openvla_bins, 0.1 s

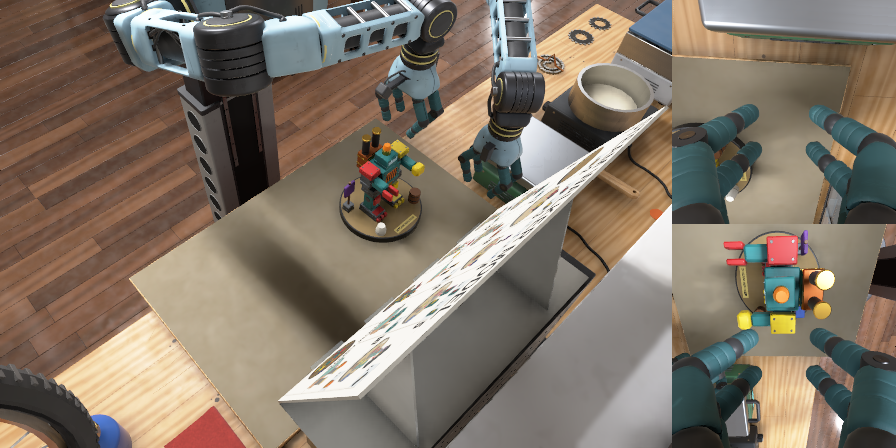R 129 -195 991, -4 56 83, -70 -61 38, 41, tips 18 -28 131, 19 29 131, -19 28 131, -19 -28 131. L 297 -89 1067, -2 58 81, 71 58 -40, 40, tips 19 28 131, 19 -28 131, -19 -28 131, -19 28 131. Base. Camera 1796, 2 -58 -81

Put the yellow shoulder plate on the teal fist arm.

112 140 119 128 129 128 95 128 128 128 128 128 128 128 128 128 128 128 128 128 128 128 128 128 128 92 128 128 128 128 128 128 128 128 128 128 128 128 128 128 128
